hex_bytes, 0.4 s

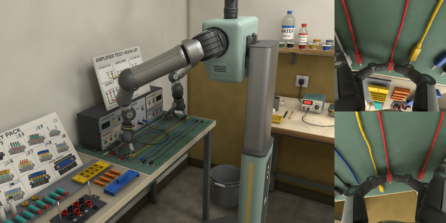R 63 803 1948, 7 97 25, -84 -8 53, 14, tips 0 -17 129, 23 102 130, 0 15 131, -23 102 129. L -258 805 1451, -19 97 -18, 88 8 -48, 14, tips 0 17 129, 23 -101 131, 0 -15 131, -23 -102 129. Base. Camera 815, -1 36 93, 100 3 0

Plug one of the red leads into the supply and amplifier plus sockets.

81A7F3878800800800E3180080080080080080080080080080080080081980B87080E80080CE29800800800800800800800800800800800800800800800
